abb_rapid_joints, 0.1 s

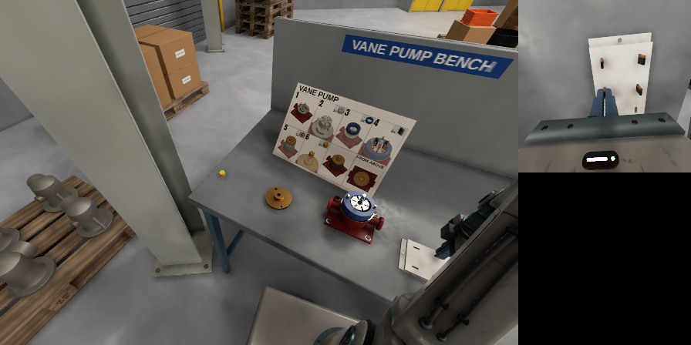R joints 21 25 -15 121 11 36 -124, 411 -233 896, -1 0 -100, -99 17 1, 3. Torso joints 505. Base. Camera -2 176 1515, 64 22 -74, 32 -95 0
MoveAbsJ [20.9,25.3,-15.0,120.6,10.8,35.8,-123.6], vmax, fine, tool0;
g_MoveTo 2.7;
Set_torso [504.8];
Set_base [0.0,0.0,0.0];

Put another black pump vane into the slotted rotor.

MoveAbsJ [20.9,25.2,-15.1,120.6,10.7,35.9,-123.6], vmax, fine, tool0;
g_MoveTo 0.0;
Set_base [0.1,0.0,0.0];
